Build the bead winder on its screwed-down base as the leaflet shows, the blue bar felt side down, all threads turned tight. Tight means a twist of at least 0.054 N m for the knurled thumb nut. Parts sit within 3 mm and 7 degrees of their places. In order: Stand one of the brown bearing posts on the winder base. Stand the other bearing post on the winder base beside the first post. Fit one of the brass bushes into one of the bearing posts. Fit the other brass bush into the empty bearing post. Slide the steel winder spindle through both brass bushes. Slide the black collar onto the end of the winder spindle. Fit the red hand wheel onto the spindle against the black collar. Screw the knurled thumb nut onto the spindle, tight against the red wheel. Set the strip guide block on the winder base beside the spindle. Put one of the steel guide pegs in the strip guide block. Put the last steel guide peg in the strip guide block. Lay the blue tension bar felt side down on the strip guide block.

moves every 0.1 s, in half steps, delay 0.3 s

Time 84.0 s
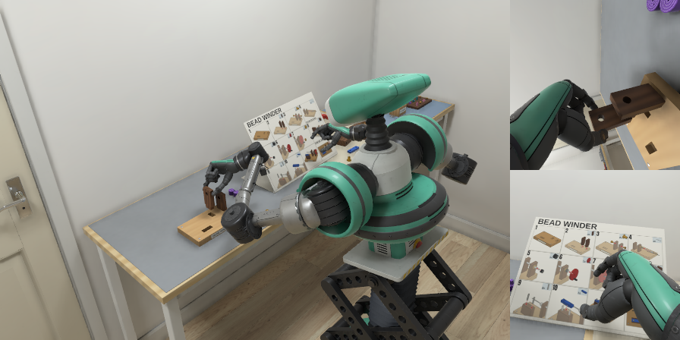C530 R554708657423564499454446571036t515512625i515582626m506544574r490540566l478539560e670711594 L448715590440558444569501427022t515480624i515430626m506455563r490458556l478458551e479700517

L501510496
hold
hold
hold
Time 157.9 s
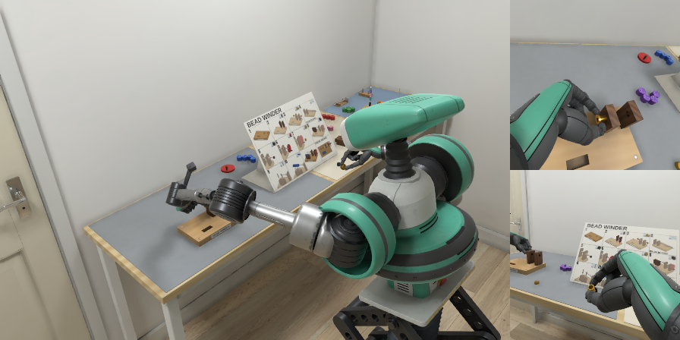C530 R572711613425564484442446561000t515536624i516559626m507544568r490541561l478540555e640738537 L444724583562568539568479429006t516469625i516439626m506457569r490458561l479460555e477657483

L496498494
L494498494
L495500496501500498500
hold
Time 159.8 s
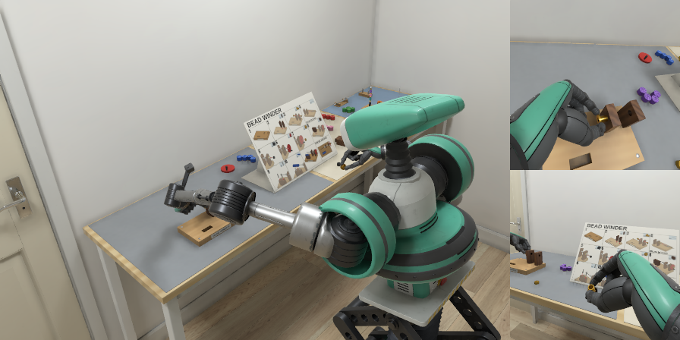C530 R573711613425564484442446561000t515536624i516559626m507544568r490541561l478540555e640738537 L443724582563567539567478429006t515469624i515439626m506457569r490458561l479460555e477658482

L508500494523500527500
L508500496524500529500
L508500496524500529500
L508500496525500527500
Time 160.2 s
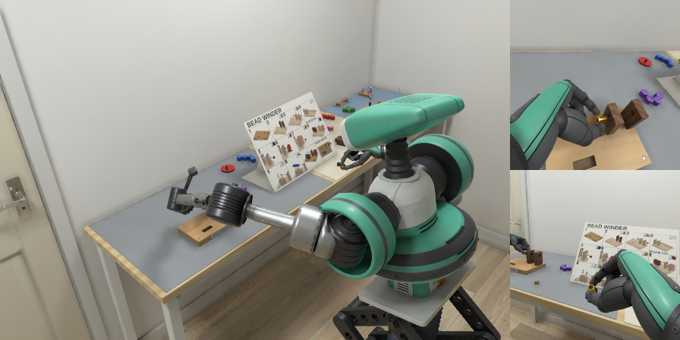C530 R572711613425564484441446561000t515536624i516559626m507544568r490541561l478540555e640738537 L442724581556570545569491428006t514469624i515438626m506457569r490458561l479460555e474657477

L508500496525500527500
L505502497518500521500
L501500498512498515500
L501498498508498507500
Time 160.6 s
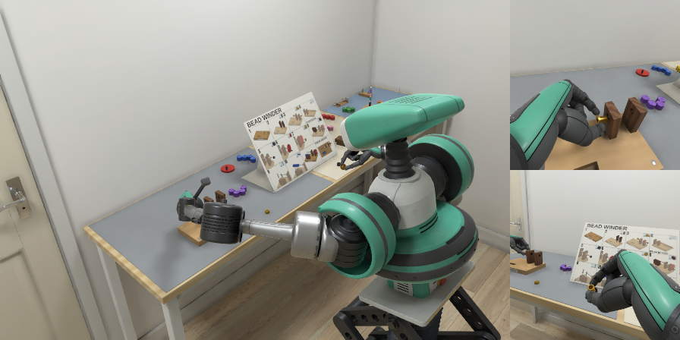C530 R573711613425564484442446561000t515536624i516559626m507544568r490541561l478540555e640738537 L443724581540571557568518429006t514469624i515439626m506457569r490458561l479460555e470662465

L503500499503500503500
hold
hold
hold
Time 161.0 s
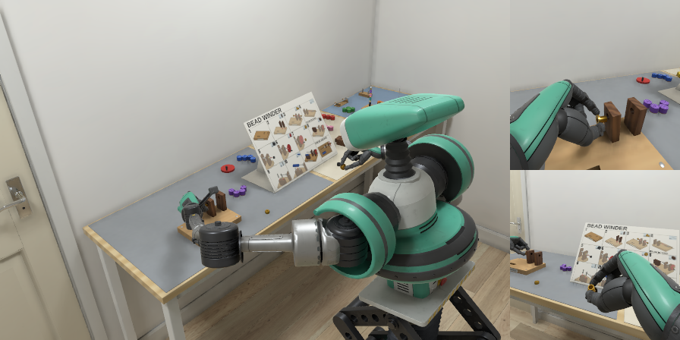C530 R572711613425564484442446561000t515536624i516559626m507544568r490541561l478540555e640738537 L443724580531570565566533433006t514469624i515439626m506457569r490458561l479460555e469672458

hold
Lt502496500
L502500501
hold
hold
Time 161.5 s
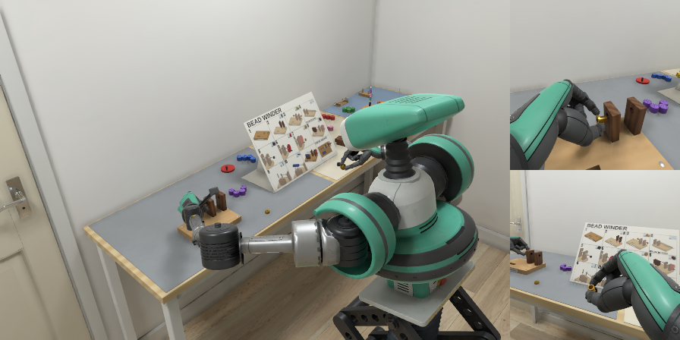C530 R572711613425564484442446561000t515536624i516559626m507544568r490541561l478540555e640738537 L443724580531570565566533433006t514469624i515439626m506457569r490458561l479460555e469672458

hold
L500498500501502498500t500495499
L500496500503502497500
L499496502503502497500
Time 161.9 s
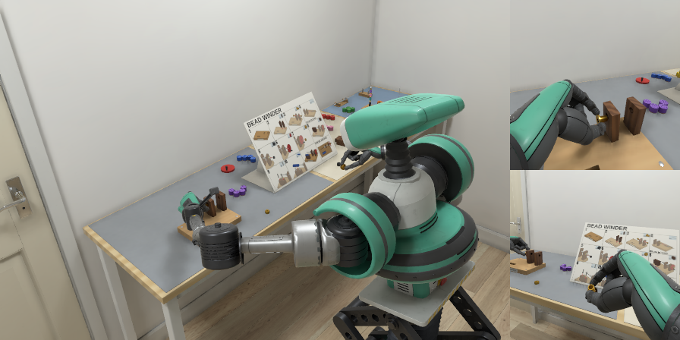C530 R572711613425564484442446561000t515536624i516559626m507544568r490541561l478540555e640738537 L443724580531570565566533433006t516469625i515439626m506457569r490458561l479460555e469672458

L500498500503502497500
L502496501503504497500
L500498500503504497500
L499496502
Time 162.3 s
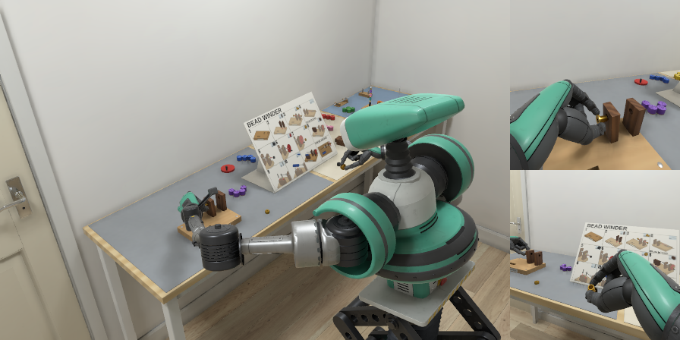C530 R572711613425564484442446561000t515536624i516559626m507544568r490541561l478540555e640738537 L443723581533568565566533432006t516469625i515439626m506457569r490458561l479460555e469673458

L501498503501502496500
hold
L502500501
L502498501
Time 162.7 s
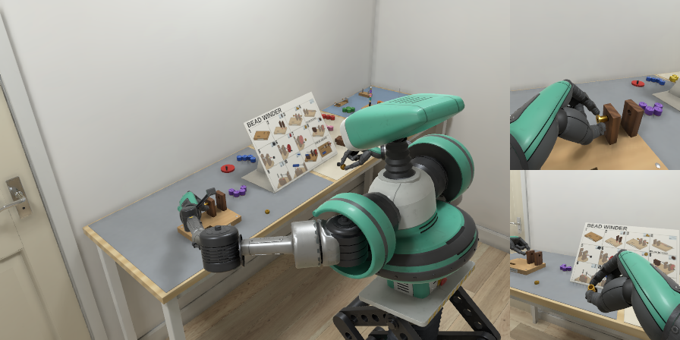C530 R572711613425564484442446561000t515536624i516559626m507544568r490541561l478540555e640738537 L443723581536566566565533431006t516469625i515439626m506457569r490458561l479460555e470674458

L504498501
hold
L502500501
L501500503
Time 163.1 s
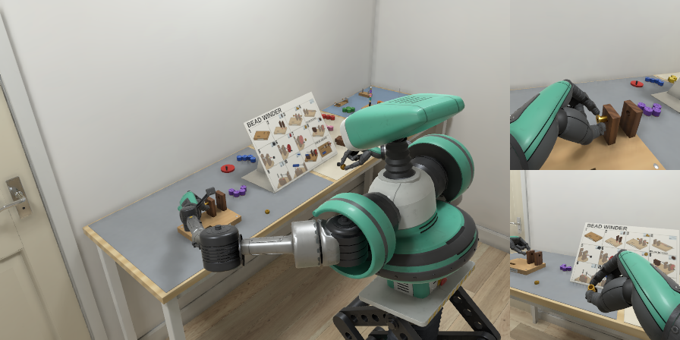C530 R572711613425564484442446561000t515536624i516559626m507544568r490541561l478540555e640738537 L443723581537566566565533431006t516469625i515439626m506457569r490458561l479460555e470674459

hold
hold
Lt499495499
hold
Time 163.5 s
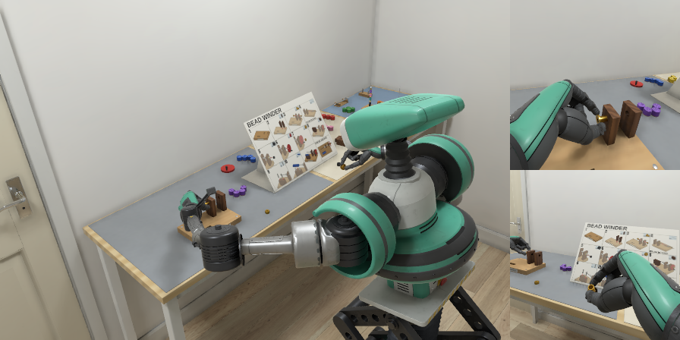C530 R572711613425564484442446561000t515536624i516559626m507544568r490541561l478540555e640738537 L444723582537566566565533431006t516469625i515439626m506457569r490458561l479460555e470674459

L502498501
hold
hold
hold
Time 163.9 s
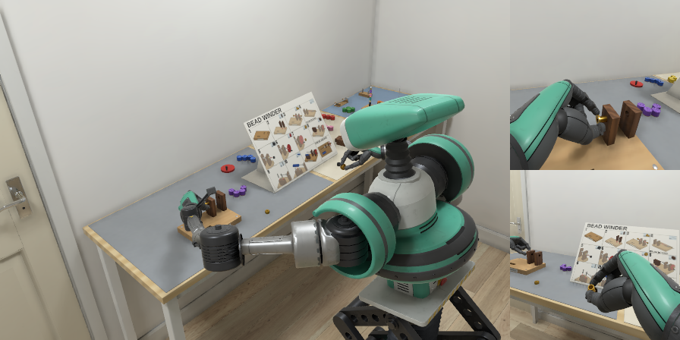C530 R572711613425564484442446561000t515536624i516559626m507544568r490541561l478540555e640738537 L444723582537566566565533431006t514469625i515439626m506457569r490458561l479460555e470674459

L497500497
L496500494
L494500494
L494500494
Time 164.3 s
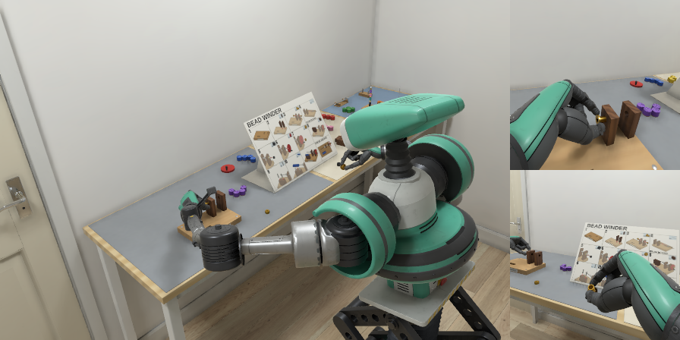C530 R572711613425564484442446561000t515536624i516559626m507544568r490541561l478540555e640738537 L444723582537566566565533431006t514469625i515439626m506457569r490458561l479460555e470674459

L495500496492500491500
L496498499484500484500
L495494503480500478500
L493496502477498475500t502495499
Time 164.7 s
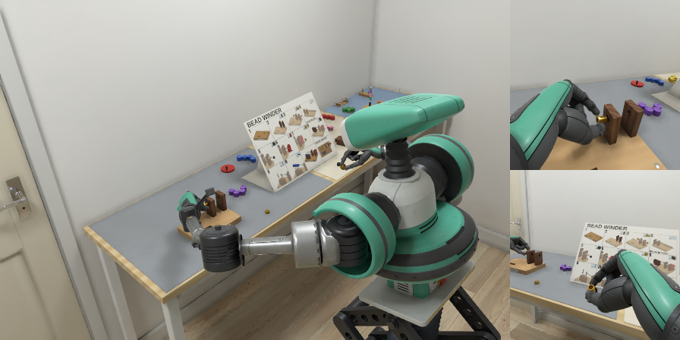C530 R572711613425564484442446561000t515536624i516559626m507544568r490541561l478540555e640738537 L443723581537566565565532431006t514469625i515438626m506457569r490458561l479460555e470674458

L492496504473498474500
L492496504473498474500
L494498504473498474500
L495500503473498474500
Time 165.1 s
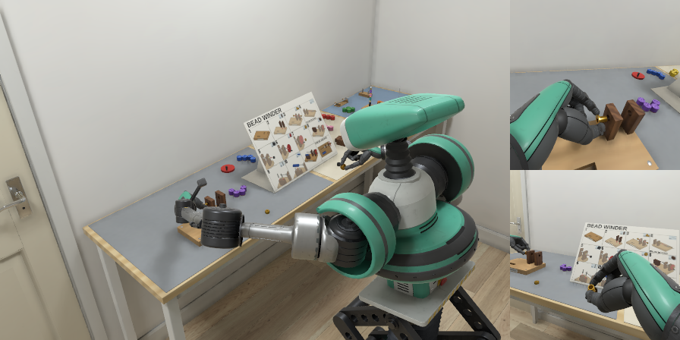C530 R573711613425564484442446561000t515536624i516559626m507544568r490541561l478540555e640738537 L443723581549567556568510428006t515469625i515438626m506457569r490458561l479460555e470664466

L497498503476500477500e526492560
L499498502485500487500
hold
hold
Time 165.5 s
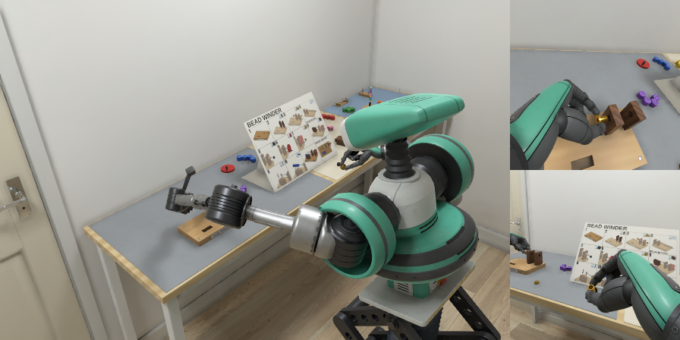C530 R572711613425564484442446561000t515536624i516559626m507544568r490541561l478540555e640738537 L442723581561566543568483429006t515469625i515438626m506457569r490458561l479460555e475658478

L501500498500500500500
hold
hold
L502502501500502500500
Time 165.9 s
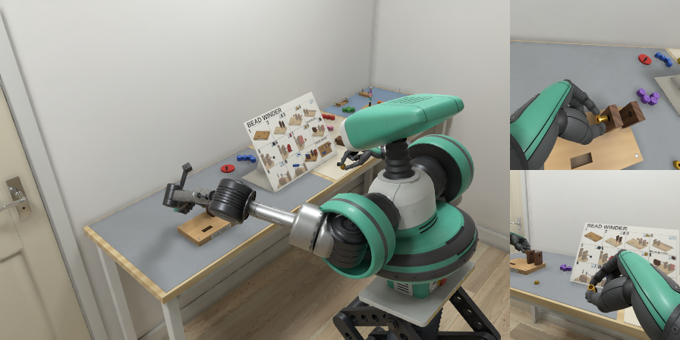C530 R572711613425564484442446561000t515536624i516559626m507544568r490541561l478540555e640738537 L442723581564566540568478430006t515469625i515438626m506457569r490458561l479460555e477657483

L504506501500504500500
L503504503500504500500t500495498
hold
L500498500
hold
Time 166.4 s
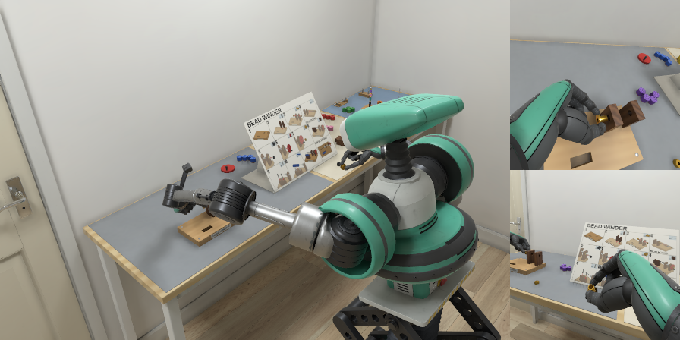C530 R573711613425564484442446561000t515536624i516559626m507544568r490541561l478540555e640738537 L442724581564566539567477429006t515469625i515438626m506457569r490458561l479460555e477658483

hold
L502498501499498502500
hold
L502498501499498502500
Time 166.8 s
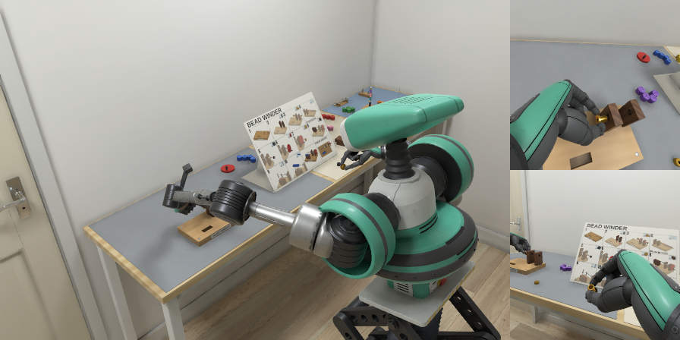C530 R573711613425564484442446561000t515536624i516559626m507544568r490541561l478540555e640738537 L443724581565566539566477428006t515468624i515438626m506457569r490458561l479460555e477659483

L502502501500498500500
L504500501500498500500
L504500501
L501498503
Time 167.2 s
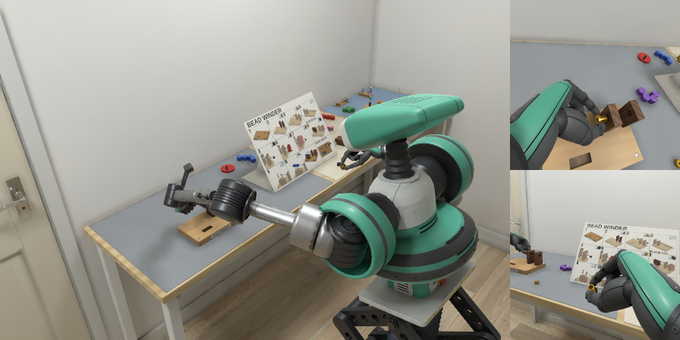C530 R573711613425564484442446561000t515536624i516559626m507544568r490541561l478540555e640738537 L443724582564566539567478429006t515468624i515438626m506457569r490458561l479460555e477658483

L501498503
hold
L502500501
hold
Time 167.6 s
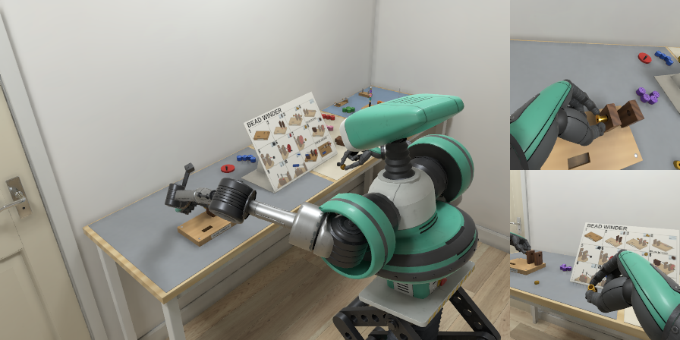C530 R572711613425564484442446561000t515536624i516559626m507544568r490541561l478540555e640738537 L443724582563566540568478430006t515468624i515438626m506457569r490458561l479460555e477657483

L502500501
hold
L502498501
hold
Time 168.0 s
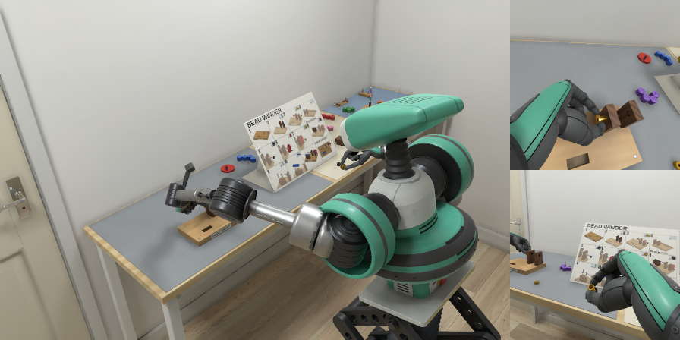C530 R572711613425564484442446561000t515536624i516559626m507544568r490541561l478540555e640738537 L443724582563566540568478430006t515468624i515438626m506457569r490458561l479460555e477657483

L502500501
hold
hold
hold
